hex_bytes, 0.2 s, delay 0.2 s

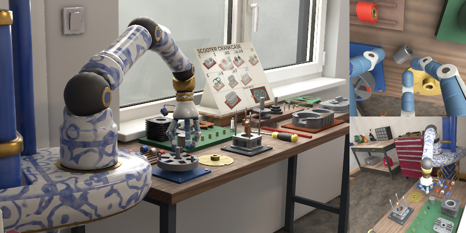R 49 526 1880, 7 98 -18, 91 1 42, 32, tips 0 -45 147, 12 6 147, -12 7 147. Base. Camera 567, 0 22 98, 100 -1 0

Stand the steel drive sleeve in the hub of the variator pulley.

7F881380C8537BB97DC62800800800800800800800800800800800800
